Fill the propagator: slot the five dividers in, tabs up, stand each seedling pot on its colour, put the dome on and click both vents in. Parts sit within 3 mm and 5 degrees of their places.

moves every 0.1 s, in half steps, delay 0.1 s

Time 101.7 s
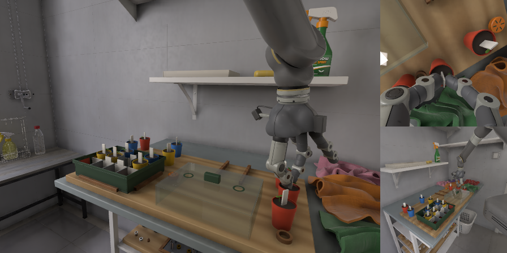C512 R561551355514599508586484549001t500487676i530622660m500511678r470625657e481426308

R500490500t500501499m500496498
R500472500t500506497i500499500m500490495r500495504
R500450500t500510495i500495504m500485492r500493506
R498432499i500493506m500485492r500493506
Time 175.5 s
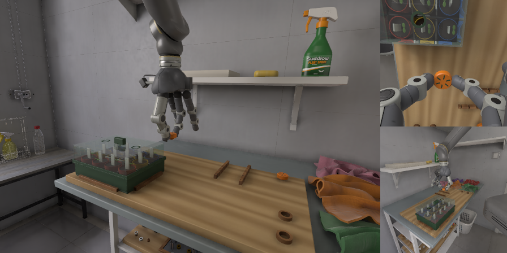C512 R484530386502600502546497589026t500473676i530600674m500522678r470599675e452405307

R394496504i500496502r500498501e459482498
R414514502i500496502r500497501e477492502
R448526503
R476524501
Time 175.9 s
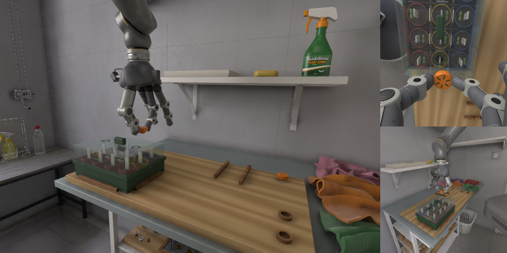C512 R464530386502600502545497589026t500473676i530595676m500522678r470596676e446403307

R493512500
hold
R500500500
hold
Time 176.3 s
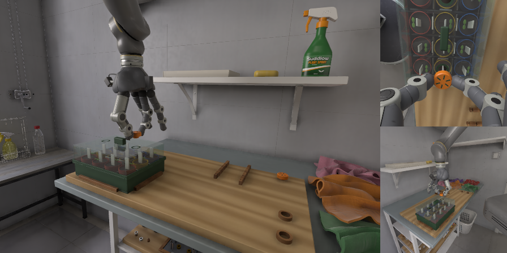C512 R462533386502600502546498589026t500473676i530595677m500522678r470595676e446403308

hold
R500512500
R498524499
R500526500
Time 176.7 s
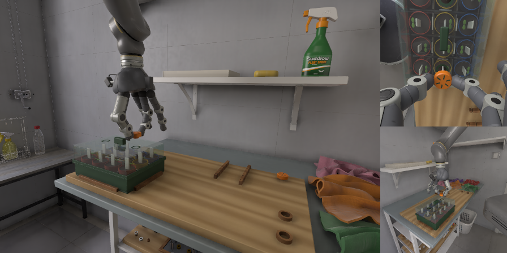C512 R462535386502600502546498589026t500473676i530595677m500522678r470595676e448404309

R501522498
R501518498
R500512500
R500506500
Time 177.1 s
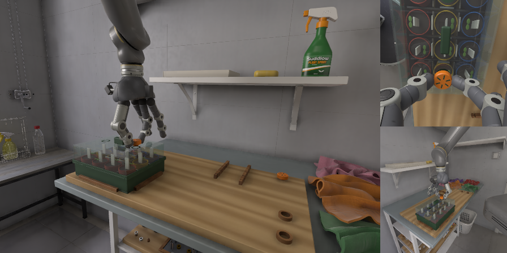C512 R462539386502600502546498589026t500473676i530595677m500522678r470595676e449406311

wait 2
Rt500506498m500491497
Rt500502499m500497499
Rt500499500m500501500
Rt500498500m500502500
Rt500497500m500503500
Rt500497500
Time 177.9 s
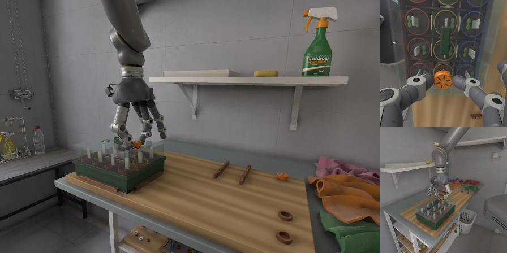C512 R462540386502600502546498589030t500471676i530595677m500525678r470595676e450406311

Ri500502499m500503500r500502499
Rt500499500i500515491r500514492
R500498500i500517491m500502500r500520489
R500488500i500516490r500518490
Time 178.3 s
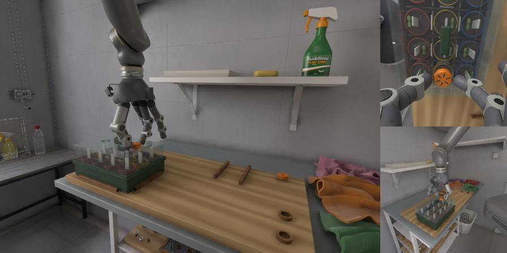C512 R462540386502600502546498589036t500469676i530602672m500528678r470602672e449406311

R500476500i500515489r500513491
R500472500i500513490r500511492
R500476500r500508493
R500486500i500505496r500506495
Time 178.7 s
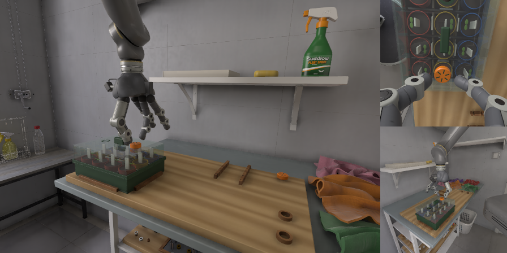C512 R462535386502600502545497589036t500469676i530622659m500528678r470621660e447404309

hold
hold
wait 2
Rt500504500m500495500
Rt500505500
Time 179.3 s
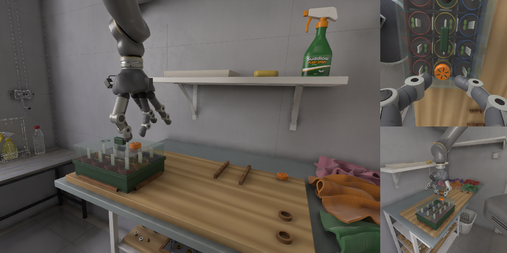C512 R462534386502600502546498589036t500469676i530625657m500528678r470625657e447404308

Rm500495500
Rt500505500m500495500
Rt500505500m500495500
Rt500505500m500495500
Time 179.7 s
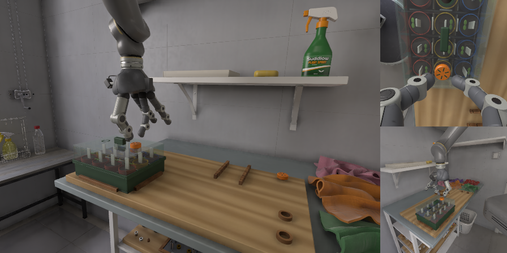C512 R462534386502600502546498589024t500475676i530625657m500522678r470625657e447404308

Rt500505500m500495500
Rt500505500m500495500
Rt500505500m500495500
Rt500505500m500495500
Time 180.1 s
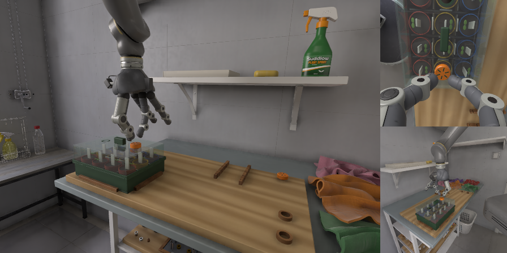C512 R462534386502600502546498589013t500480676i530625657m500516678r470625657e447404308

Rt500505500m500494500
Rt500505500m500494500
Rt500505500m500494500
Rt500505500
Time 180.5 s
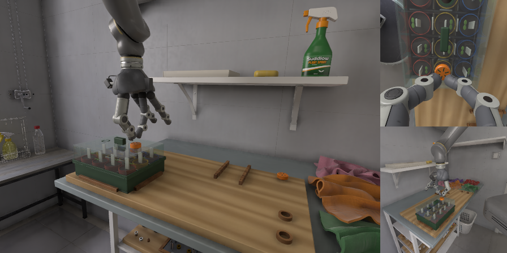C512 R462534386502600502546498589000t500486676i530625657m500509678r470625657e447404308

R501502498t500505500
R501512498499500502500t500503499m500494498r500499501
R499524497498500503500t500503499i500497503m500493497r500494505
R501528498i500495504m500494497r500493506
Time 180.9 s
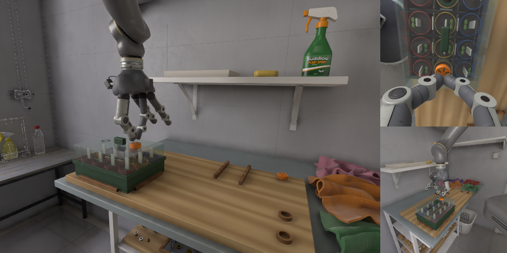C512 R462536386501600501545499589000t500488676i530625657m500508679r470624657e449405310

R501528498i500495504r500493506
R501536498t500510496i500496503m500485493r500494505
R500544500t500516492i500492506m500475487r500493505
R500546500t500519491i500492506m500471484r500492505
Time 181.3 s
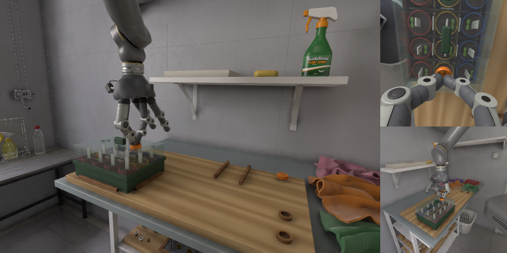C512 R462538386500600501546499589000t500489675i530619662m500507677r470616664e450405311

R502540501t500518492i500492506m500472485r500492505
R502516501i500492505r500492505
R502492501i500492505r500492505
R501478503501500498500i500492505r500492505
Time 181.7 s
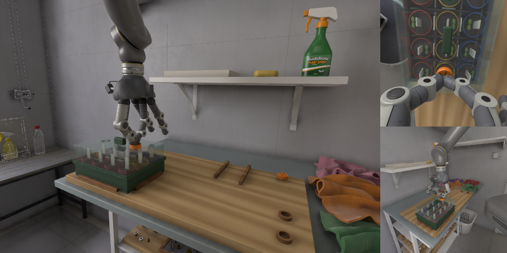C512 R462538386500600500546500589000t500490674i530608670m500506677r470606671e449405310

R501474503502500497500i500492504m500472485r500493504
R500484500i500494503
Ri500496502r500497501
Ri500495502
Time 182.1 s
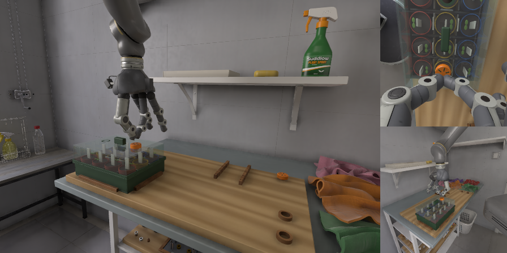C512 R462534386501600501545499589000t500490675i530599674m500506677r470599675e447404309

R500500500r500498501
R502498501t500517492i500498501m500473485r500498501
R516484501501496498500t500507495i500507496m500485491r500506497
R535474501501490498500t500488500i500517491m500509499r500517490
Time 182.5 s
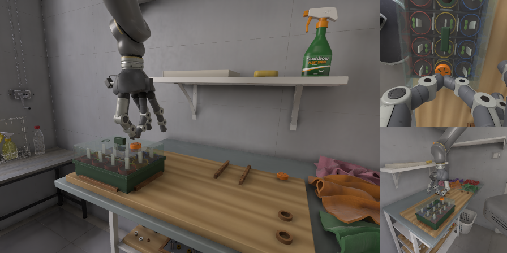C512 R462533386501600501545498589000t500490675i530596676m500506677r470596676e446403308

R570478501499482497500t500475501i500522487m500526501r500522486
R604492504499474497500t500476501i500519487m500527502r500520486
R620500504498468496500t500483501i500512490r500514489e564530500
R624500502498468496500i500505495
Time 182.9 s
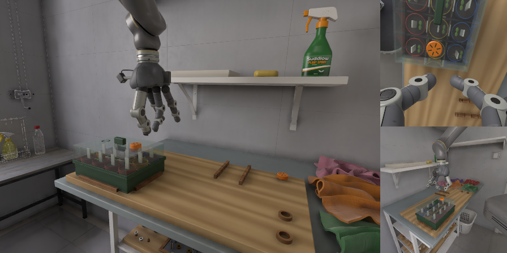C512 R480530387503600501530498595037t500469675i530619662m500529678r470620661e455407307

R624500502500468496500t500497500i500503497m500502500
R623500504500468496500t500499500i500503497
R623500504499468494500
R623502504500466493500t500501500
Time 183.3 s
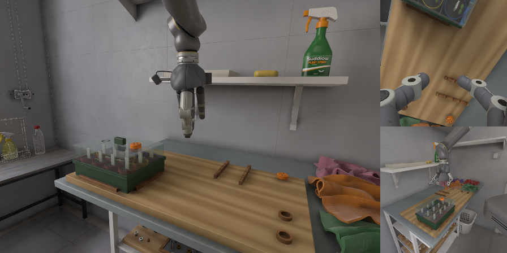C512 R508530388505600502505498600046t500464676i530616664m500534678r470625657e469416308

R624500502501466494500m500499500
R624500502501468494500i500506495
R623500504501468494500
R623500504501468494500
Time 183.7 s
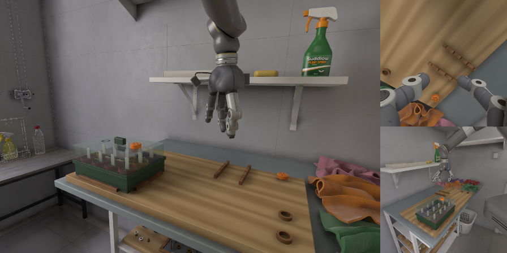C512 R536530389508600504479498598045t500465676i530617664m500533678r470625657e481427310

R624500502501468494500i500505496
R622502501503468495500i500505496
R613510505503470495500i500505496
R601518504501472494500i500504496
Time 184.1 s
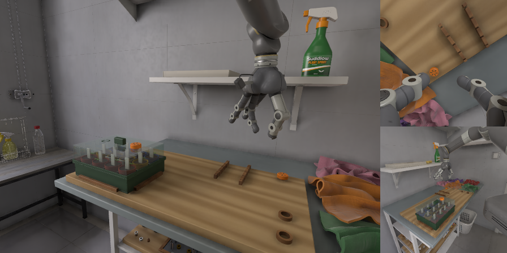C512 R563530390509599507456497590045t500465676i530622660m500533678r470625657e492444315

R568542505501482494500
R532568501502492497500i500503497e522550502
R508580503e517536492
R502580501
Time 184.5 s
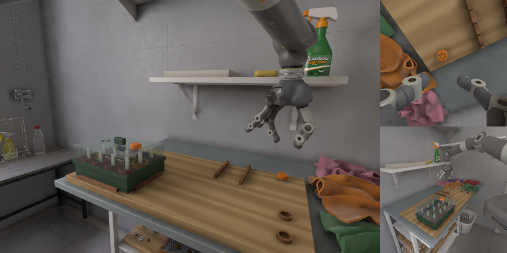C512 R575542391509599509446497584045t500465676i530622660m500533678r470625657e498458318

R499568502i500504496
R499554502
R500530500
R498510499i500503497
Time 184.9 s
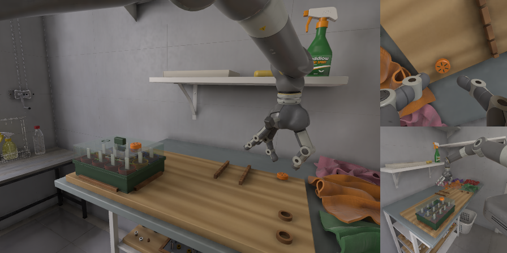C512 R575556391510599510446497584045t500465676i530622660m500533678r470625657e499463318

hold
R500498500i500503497
hold
R500516500
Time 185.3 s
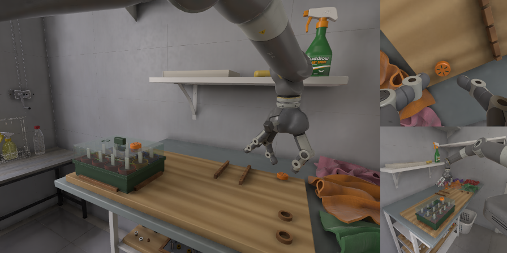C512 R575556391510599510446497584045t500465676i530621660m500533678r470625657e499463318

R501534498i500503497
R503540499
R502534501
R500520500i500503497
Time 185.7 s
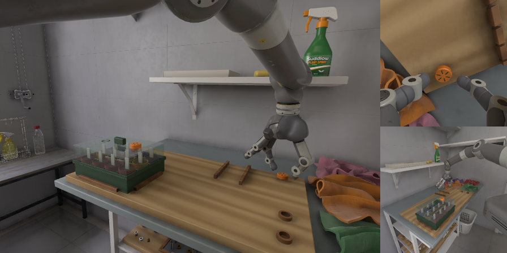C512 R576563391510599510446497584045t500465676i530620661m500533678r470625657e500467319

hold
Ri500503497
Ri500503497
Rt500502500i500506494m500497500
Rt500505500m500494500
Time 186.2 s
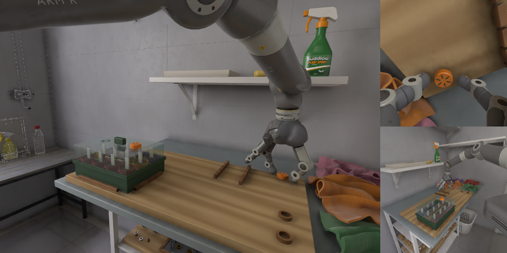C512 R576564391510599510446497584044t500465676i530618663m500532678r470625657e500467319

R500502500
Rt500504500m500494500
Rt500504500m500494500
Rt500504500m500494500
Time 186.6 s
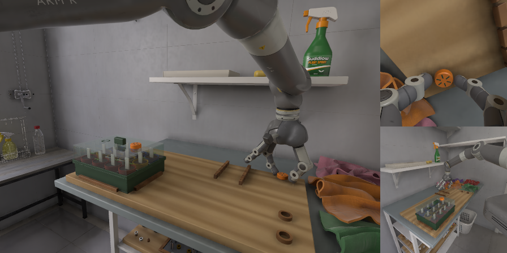C512 R576564391510599510446497584032t500470676i530619662m500525678r470625657e500467319

Rt500504500m500494500
Rt500499500m500499499
Rt500502499i500505496m500495498r500498501
R500500500t500506498i500502498m500491496r500493506
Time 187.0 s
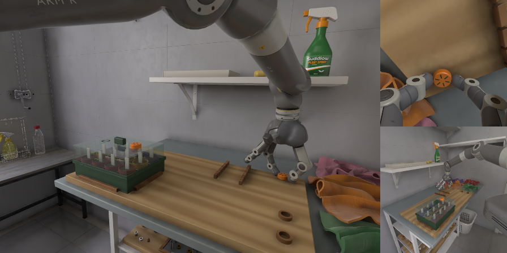C512 R576564391510599510446497584029t500470676i530619662m500522678r470624657e500467319

R500494500t500508498i500497503m500488496r500493506
R500476500i500493506r500492506
R500456500i500493505r500492506
R498436499i500493505r500492506
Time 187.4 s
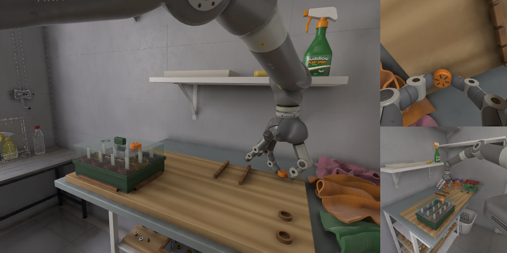C512 R575559391510599510446497584026t500472675i530613667m500521677r470615665e500464319

R498424499i500496503r500492505
R501416498r500492505
R500418500i500501499m500490497r500492505
R492418502r500492505e487466494
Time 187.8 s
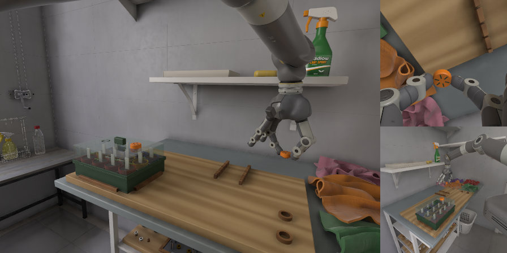C512 R575542391510599510446497584026t500472675i530608670m500521677r470605671e497456318

R479420503r500491504e483458489
R451440502i500497502r500494503e477438481
R421468505i500495503r500495502e470426469
R400484508e465424466
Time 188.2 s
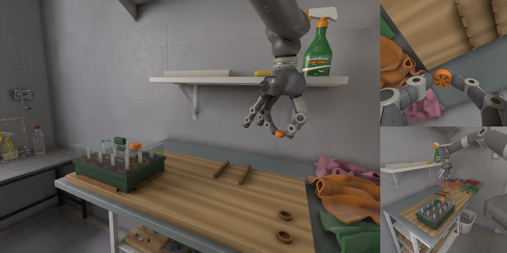C512 R565529392511599510446497584026t500472675i530606672m500521678r470597675e492443313

R385494510i500498501e460426470
R378498511i500498501e456432477
R376500510e452438482
R376500510e454446487
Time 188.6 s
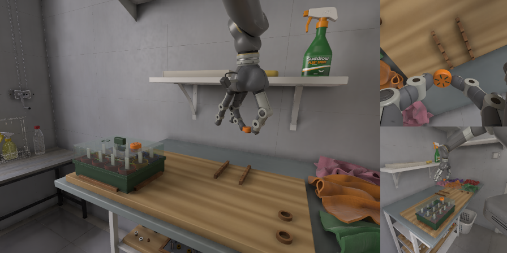C512 R538528394511599510446498584026t500472675i530602673m500521678r470595676e482427307

R375500511
R375500511i500498501
R375500511
R378500511
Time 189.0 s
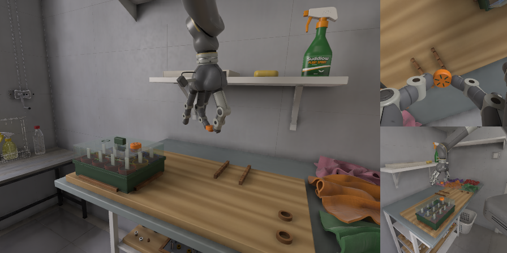C512 R511528395511599510446498584026t500472675i530601674m500521678r470595676e470416306

R378500511
R376500510
R376500510
R376498510e458478507
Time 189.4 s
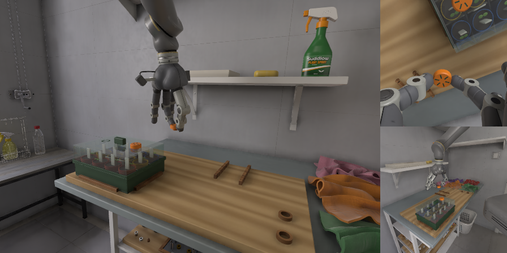C512 R483528397511599510446498584026t500472675i530601674m500521678r470595676e458409308

R378498511
R378500511
R375500511
R378502511
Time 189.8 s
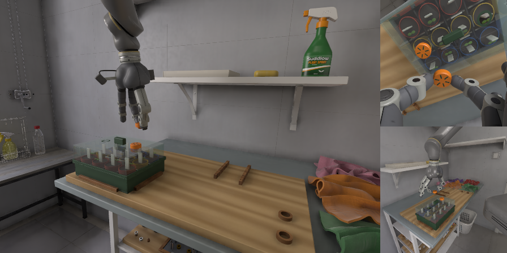C512 R455528399511599510446498584026t500472675i530601674m500521678r470595676e448405310

R385504510
R405512509
R440524505
R471526501
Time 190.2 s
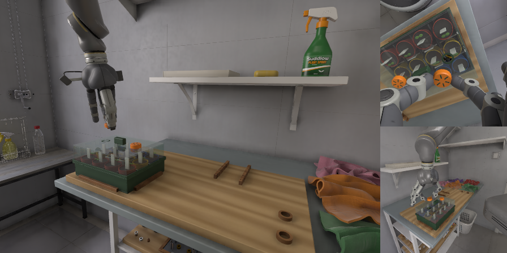C512 R434531401511599509446498584026t500472675i530601674m500521678r470595676e442404316

R491514499
hold
R500500500
hold
